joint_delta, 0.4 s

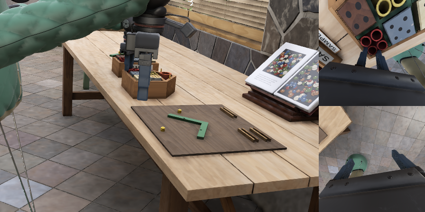R joints 100 77 -78 108 -81 110 -147, 639 -540 1076, 0 0 -100, 0 -100 0, 110. L joints 113 91 -111 126 90 -92 10, 531 529 877, 0 0 -100, -43 -90 -1, 26. Torso joints 526. Camera 662 -1408 1310, 2 95 -30, 100 1 9

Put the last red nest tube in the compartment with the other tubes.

R501500501501501501501500 L498499499500498502501515
